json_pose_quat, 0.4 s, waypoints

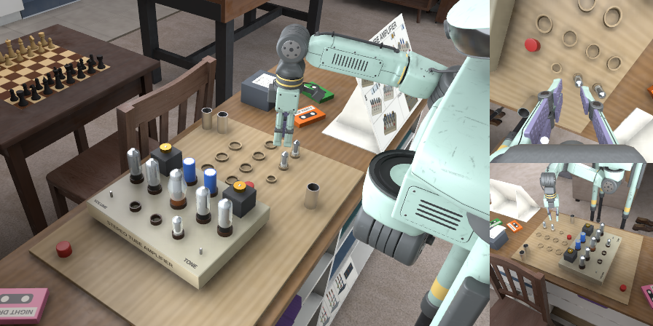R 574 -260 131, 0 1 -100, 44 -90 -1, 30. Base. Camera 170 595 785, 40 -67 -62, -84 -54 4
{"arm": {"position": [0.574, -0.260, 0.131], "rotation": [0.004, -0.975, -0.224, 0.000], "gripper": 0.030}, "base": [0.000, 0.000, 0.000]}

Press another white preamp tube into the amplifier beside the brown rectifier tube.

{"arm": {"position": [0.572, -0.278, 0.098], "rotation": [0.000, -0.975, -0.223, 0.000]}}
